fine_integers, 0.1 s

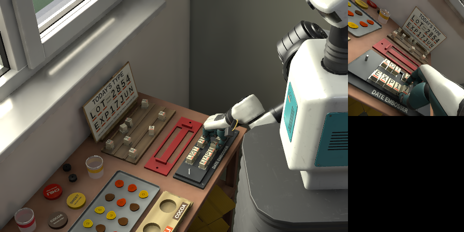R 184 -398 49, 0 -1 -100, 86 -51 0, 7, tips 15 30 124, 16 60 125, 6 45 63, -10 42 56, -22 42 51. Base. Camera 333 821 1275, -1 -74 -67, -100 2 -1
18424,-39830,4911,27189,15540,-129,703,1529,3044,12386,1556,6027,12498,641,4468,6296,-986,4195,5597,-2199,4196,5062,0,0,0

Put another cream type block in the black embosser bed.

18445,-39808,4172,27185,15542,-118,0,1634,4346,12021,1770,4868,12117,636,4470,6286,-997,4213,5587,-2166,4198,5048,-3,1,-1
